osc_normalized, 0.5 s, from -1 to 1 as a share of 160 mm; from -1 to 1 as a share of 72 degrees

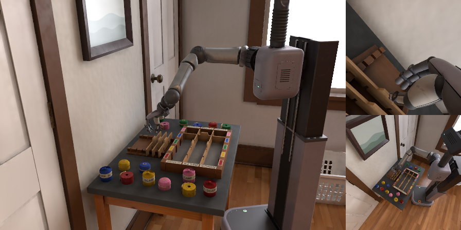R 583 -118 93, 0 0 -100, 91 -42 0, 14, tips 12 26 105, 18 52 105, 3 53 105, -11 53 102. Base. Camera 659 1192 679, -12 -92 -36, -99 14 -2

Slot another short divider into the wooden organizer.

[0.004, -0.010, -0.262, -0.002, -0.006, -0.008, 0.64, 0.000, 0.000, 0.000, 0.000, 0.000, 0.000, 0.000, 0.000, 0.000, 0.000, 0.000, 0.000, 0.000, 0.000, 0.000]
